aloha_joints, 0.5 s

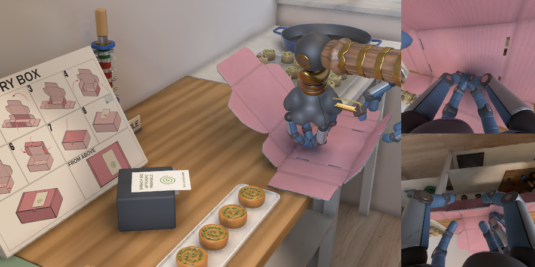R joints -2 -32 -13 114 -16 -53 -22, 412 -134 64, 51 0 -86, 67 63 39, 89, tips 0 -54 178, 54 0 179, 0 55 179, -54 0 179. L joints -41 3 22 82 19 -74 -30, 550 -27 22, 8 -38 -92, -70 64 -32, 0, tips 0 5 178, 11 -3 180, 0 -12 180, -10 -3 179. Torso joints 625. Base. Camera 158 1192 647, 45 -78 -43, -87 -50 -1
[-0.711, 0.060, 0.390, 1.432, 0.332, -1.293, -0.523, 0.00, 0.000, 0.005, 0.178, 0.011, -0.003, 0.180, 0.000, -0.012, 0.180, -0.010, -0.003, 0.179, -0.027, -0.559, -0.236, 1.986, -0.277, -0.925, -0.382, 0.46, 0.000, -0.054, 0.178, 0.054, 0.000, 0.179, 0.000, 0.055, 0.179, -0.054, 0.000, 0.179, 0.625, 0.000, 0.000, 0.000]

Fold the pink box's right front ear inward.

[-0.710, 0.063, 0.390, 1.408, 0.333, -1.288, -0.527, 0.00, 0.000, -0.016, 0.163, -0.024, 0.001, 0.153, 0.001, 0.024, 0.153, 0.025, -0.001, 0.154, -0.141, -0.523, -0.033, 1.981, -0.093, -0.980, -0.665, 0.46, 0.000, -0.054, 0.178, 0.054, 0.000, 0.179, 0.000, 0.054, 0.179, -0.054, 0.000, 0.179, 0.624, 0.000, 0.000, 0.000]
